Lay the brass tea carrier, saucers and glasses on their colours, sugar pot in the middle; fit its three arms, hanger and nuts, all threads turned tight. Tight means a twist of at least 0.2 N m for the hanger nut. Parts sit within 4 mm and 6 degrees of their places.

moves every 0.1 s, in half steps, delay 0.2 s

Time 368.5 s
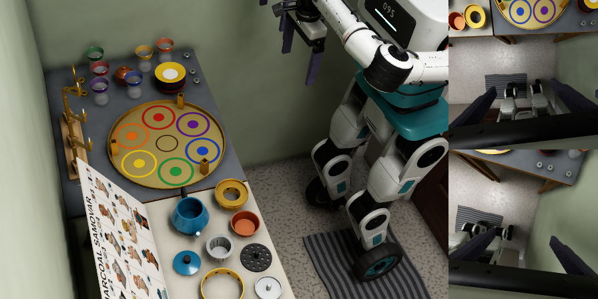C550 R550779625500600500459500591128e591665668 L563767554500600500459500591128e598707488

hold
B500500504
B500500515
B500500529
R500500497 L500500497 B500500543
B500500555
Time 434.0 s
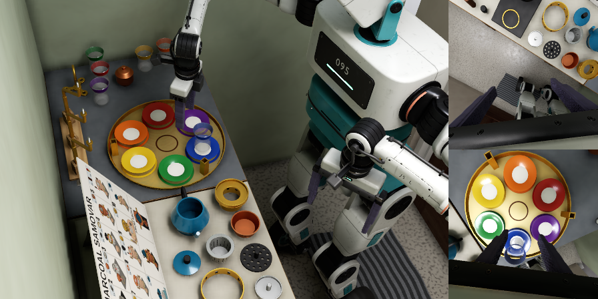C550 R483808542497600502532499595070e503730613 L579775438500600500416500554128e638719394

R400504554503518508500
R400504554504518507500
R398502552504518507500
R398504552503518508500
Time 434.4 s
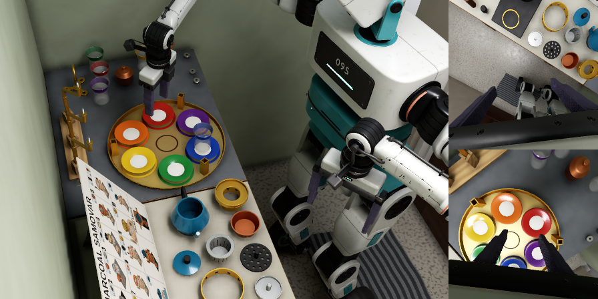C550 R461809554493600505545499589073e504730614 L579775438500600500416500554128e638719394

R400504554505518510500e487498476
R401504552505518510500
R401502550503518508500
R409504546504516507500
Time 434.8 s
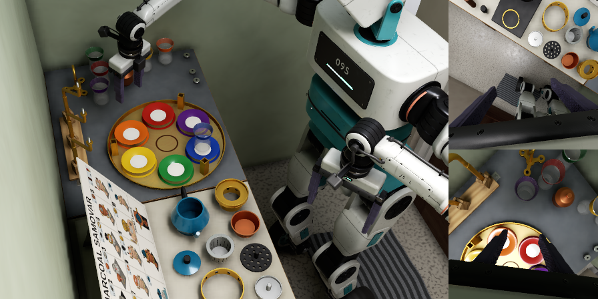C550 R439810567490599509557498582073e501730610 L579775438500600500416500554128e638719394

R430502536503512506500
R455502521503508506500
R478502509502504504500
hold
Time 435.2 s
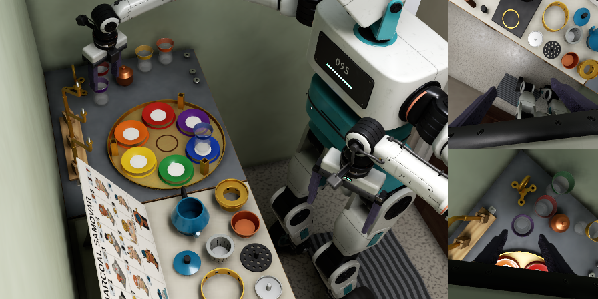C550 R421811577487598513566499575073e497732600 L579775438500600500416500554128e638719394

hold
hold
R497508500
R496518502
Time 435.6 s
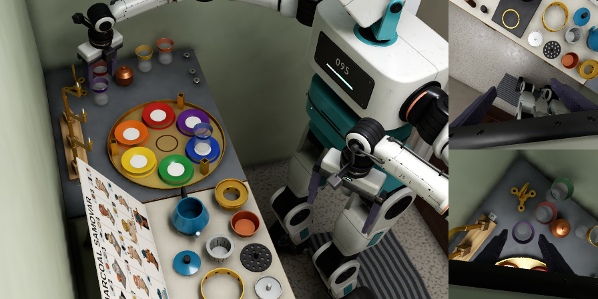C550 R418811578486598514568500574073e496733598 L579775438500600500416500554128e638719394

R494528503
R493532504
R494530503
R496522502
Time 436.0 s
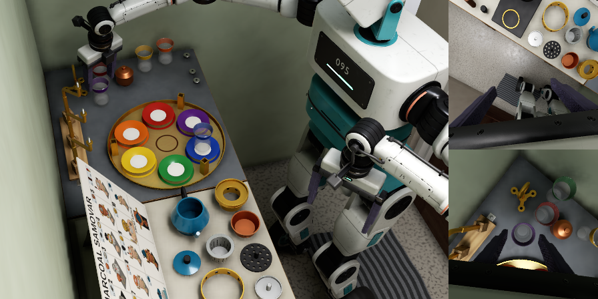C550 R417814579486598514568499574073e496734597 L579775438500600500416500554128e638719394

hold
hold
R500500500499500501478
hold
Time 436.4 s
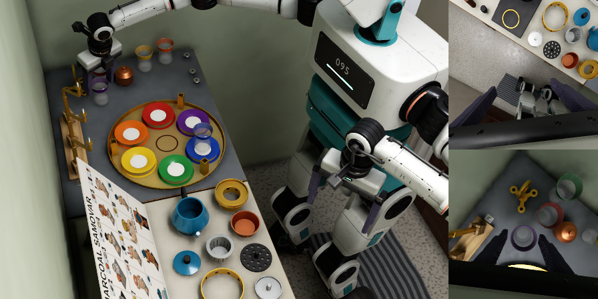C550 R417819579486598514568499574073e495737595 L579775438500600500416500554128e638719394

hold
hold
hold
hold
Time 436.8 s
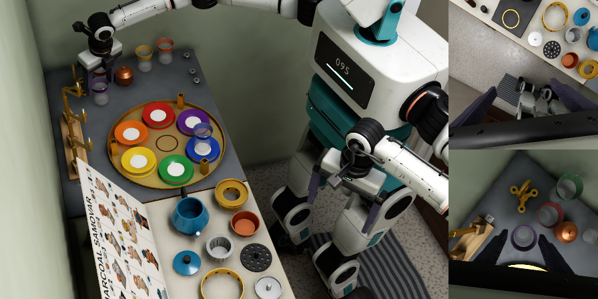C550 R417819579485598513568500574073e496737595 L579775438500600500416500554128e638719394

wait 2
R503490500
R508478500
R529468492e511470538
R555464486e516468556
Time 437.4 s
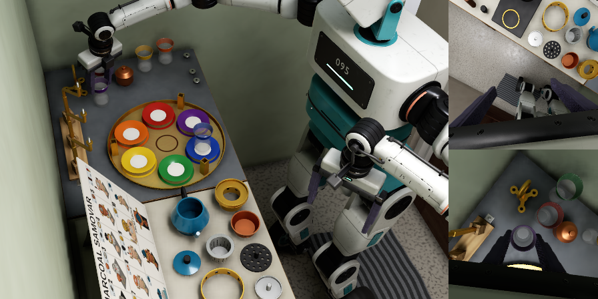C550 R417819579485598513568500574055e496736596 L579775438500600500416500554128e638719394

R577468482
R590480480
R591488479
R590496478
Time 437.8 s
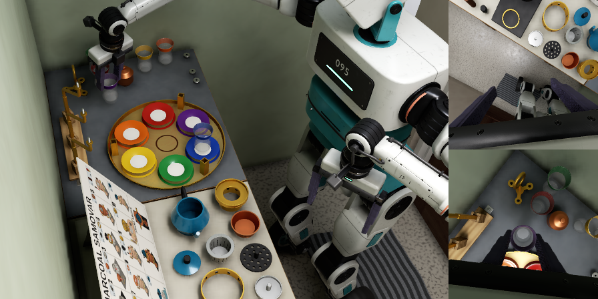C550 R427812577484598513567501574055e500731608 L579775438500600500416500554128e638719394

R587500478
R586500479
R586500479
R586500479
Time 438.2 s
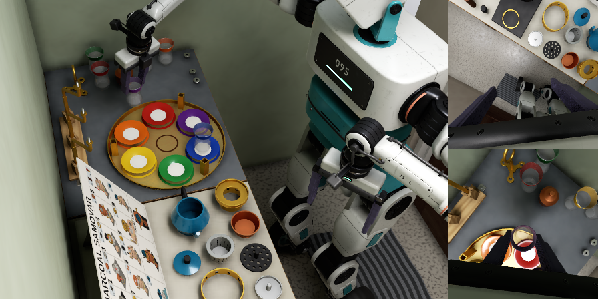C550 R447810571484598513567501574055e506730618 L579775438500600500416500554128e638719394

R586500479
R586500479e507494513
R586502479
R583502479
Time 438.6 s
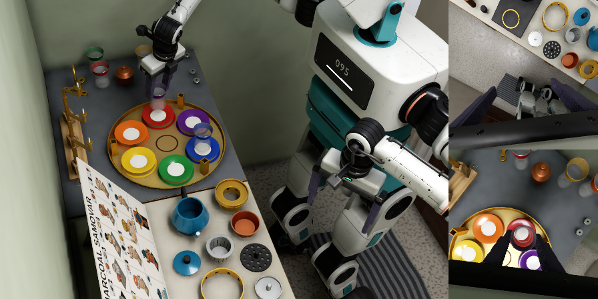C550 R465810567485598513568501574054e510730623 L579775438500600500416500554128e638719394

R579506481
R567506484
R546508489
R525510494
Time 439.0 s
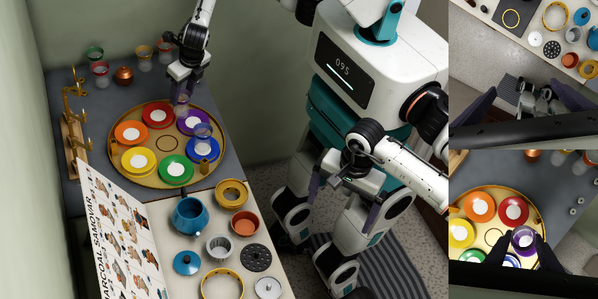C550 R483811562485598513568501574054e511730624 L579775438500600500416500554128e638719394

R511508497
hold
hold
hold
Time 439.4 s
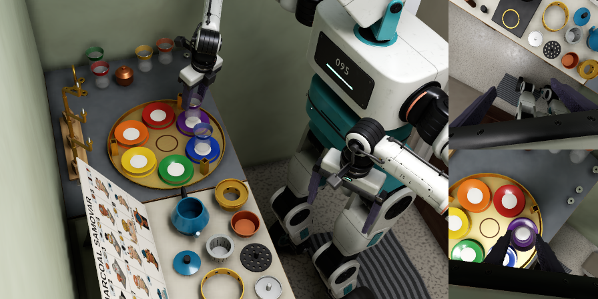C550 R490813560485598513568500574054e511731624 L579775438500600500416500554128e638719394

R500506500
R501512499
R501516499
R501514499500500500516
R501508499
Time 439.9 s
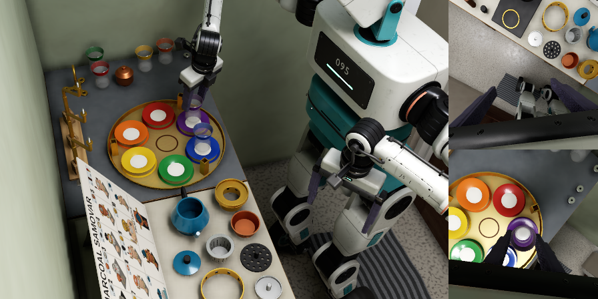C550 R490814560485598513568500574054e510731624 L579775438500600500416500554128e638719394

R500502500
hold
hold
hold
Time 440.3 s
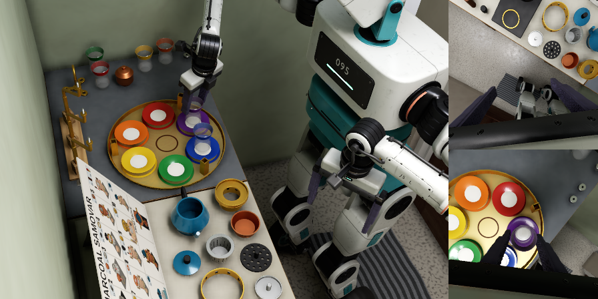C550 R491816560485598513568500574070e510732623 L579775438500600500416500554128e638719394

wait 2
R501490499
R503480500
R497468506500504500500
R489460514500512500503
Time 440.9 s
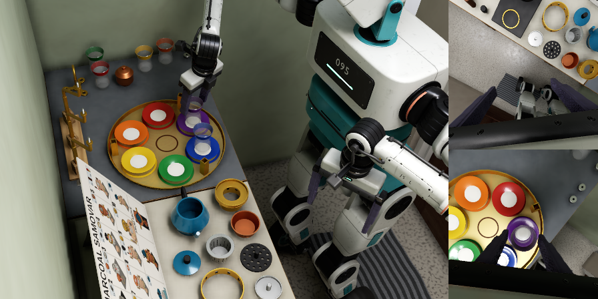C550 R491815560485598513568500574070e510732623 L579775438500600500416500554128e638719394

R470470540500522500500
R452486565501534499500
R441496579501540499500
R437500584501542501503
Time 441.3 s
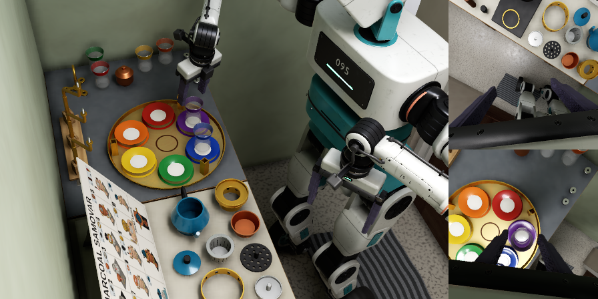C550 R488808564486598514574501567070e513730627 L579775438500600500416500554128e638719394

R436504585501542501500
R435506587500542500500
R433506585500542500500
R436506585501544501500
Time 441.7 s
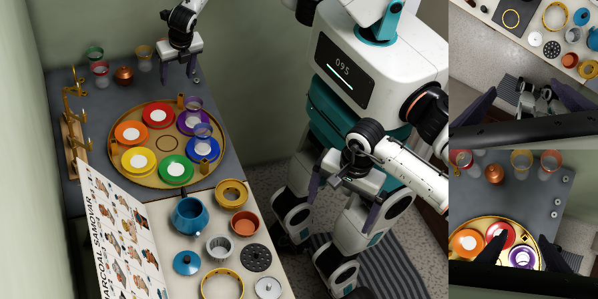C550 R475808582492598518591500541073e520730633 L579775438500600500416500554128e638719394

R437506584501544501500
R436506582501542501500
R437508581501540501500
R443508575501536501500e480496481 Le500502500
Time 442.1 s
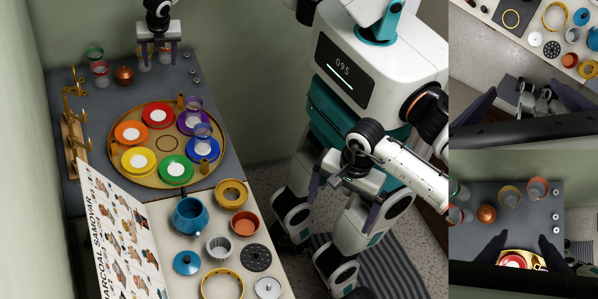C550 R461809601499598519600499509073e520730633 L579775438500600500416500554128e638719394

R456504555503528503500e481494482
R470500532502518504500
R488502516501508501500
R496500504
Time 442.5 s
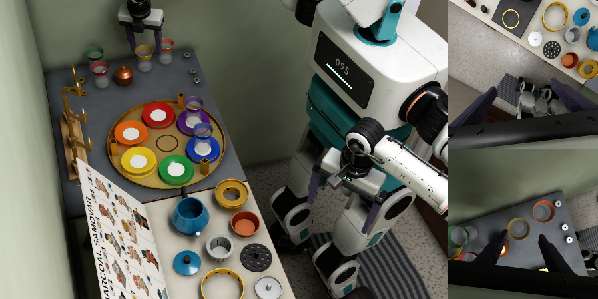C550 R450811617504598519598499482073e516730629 L579775438500600500416500554128e638719394

hold
hold
R499510501
R499520504
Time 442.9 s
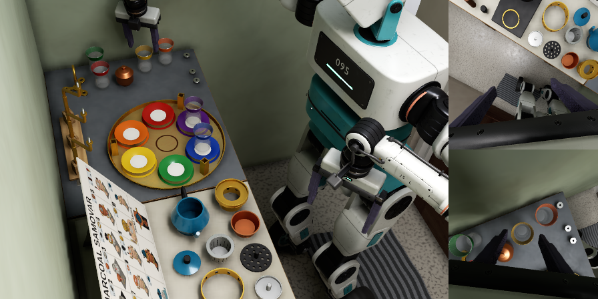C550 R448811619505598520598500478073e515730628 L579775438500600500416500554128e638719394

R499528504
R500532506
R500530506
R500520506
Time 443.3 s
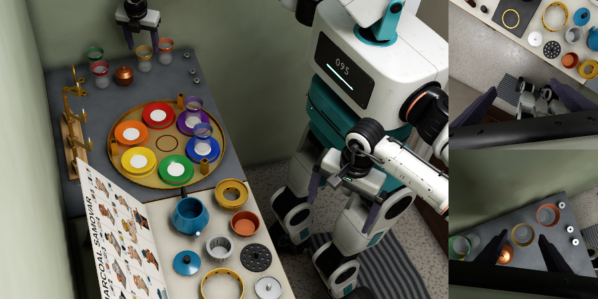C550 R448815620505598520598500478073e514731628 L579775438500600500416500554128e638719394

R499510501
hold
hold
R500500500499500501477
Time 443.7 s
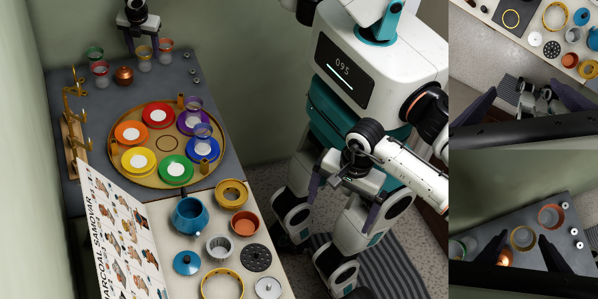C550 R448819621505598520598500478073e514732627 L579775438500600500416500554128e638719394

hold
R500500500500500500500
hold
hold
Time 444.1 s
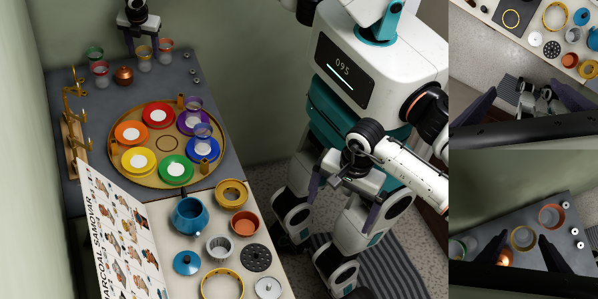C550 R448819621504598519598500478073e514732628 L579775438500600500416500554128e638719394

hold
hold
R500500500500500500493
R500500500500500500504
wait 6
R501488499
R501472493
R501448482500498500500
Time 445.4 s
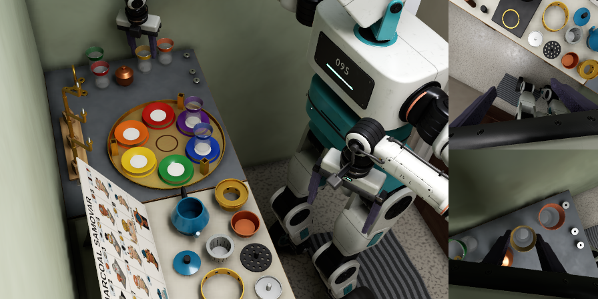C550 R448819621504598519598500478056e514732628 L579775438500600500416500554128e638719394

R503432467
R504432443500496500500
R506444426501494499500
R507468413501494499500
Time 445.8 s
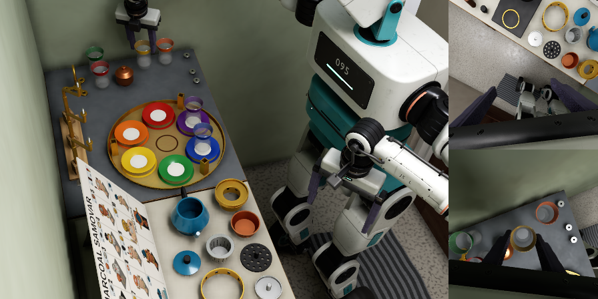C550 R448809617504598519598500479056e515730629 L579775438500600500416500554128e638719394

R507490408500494500500e475492468
R507506408499492499500e473494464
R506510409499492499500e472496460
R506510412500494500500e472498460
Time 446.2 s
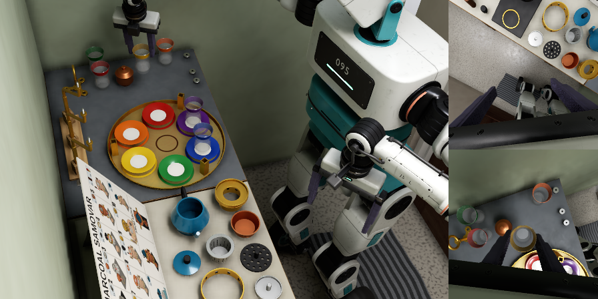C550 R449801599503598520599501484056e511729624 L579775438500600500416500554128e638719394

R507508411499494501500
R507510411499494501500
R506510412500494500500
R506510412499494499500
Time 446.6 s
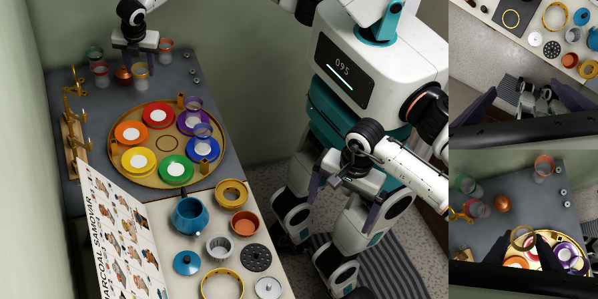C550 R450804579502598520599500489056e504728615 L579775438500600500416500554128e638719394

R506510412499494499500
R507510411500492500500
R507508411499492501500e477500437
R506508412499494501500e481498433
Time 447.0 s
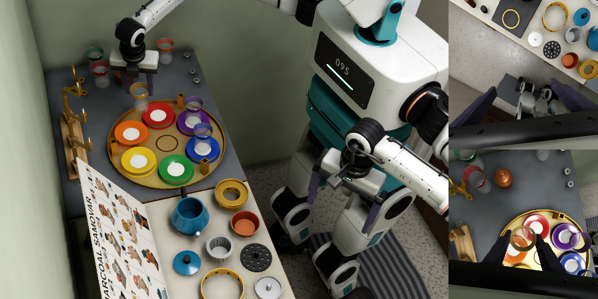C550 R451806560502598520600500494056e498729603 L579775438500600500416500554128e638719394

R506510412500494500500e484500427
R507510411500494500500
R506510412499494501500
R505512419499494501500
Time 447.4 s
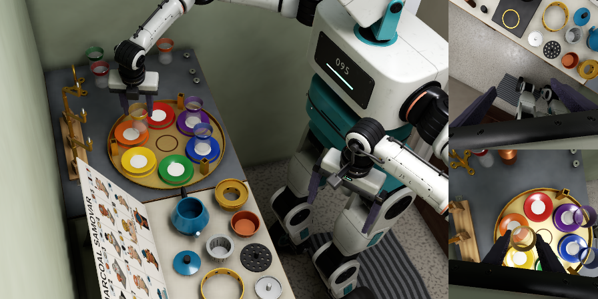C550 R452808540501598520600500499056e493730588 L579775438500600500416500554128e638719394

R504514429499494501500
R503514450
R503514473500498500500
R501508490500498500500
